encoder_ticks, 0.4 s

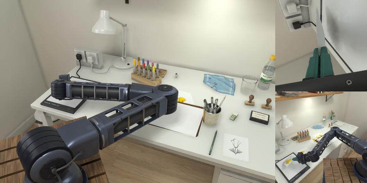R joints -15 99 83 137 16 -80 -7, 278 565 109, 24 87 -44, -12 -42 -90, 2. Camera 246 -616 862, 28 75 -60, 92 -38 -3
1879,3171,2991,3604,2225,1143,1970,2

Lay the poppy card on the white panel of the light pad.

1882,3190,2957,3597,2241,1146,1968,0
